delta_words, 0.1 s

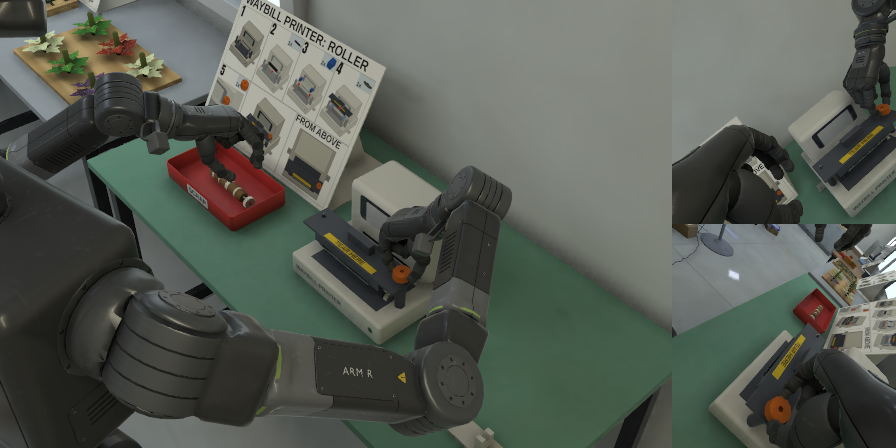R 100 928 934, 0 100 0, -77 0 63, 11, tips 15 29 124, 16 66 125, 7 43 71, -10 40 63, -21 39 57. L -153 810 1049, 34 94 7, -84 34 -42, 30, tips 14 -24 124, 24 -69 125, 6 -69 125, -10 -40 66, -22 -39 60. Base. Camera 1052, 0 66 75, 100 1 0

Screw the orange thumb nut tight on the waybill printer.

R right 0 cw 13 close 11t502518494i503483494m500500498r500500498l500500498 L right 0t500500500i500500500m500500500l500500500
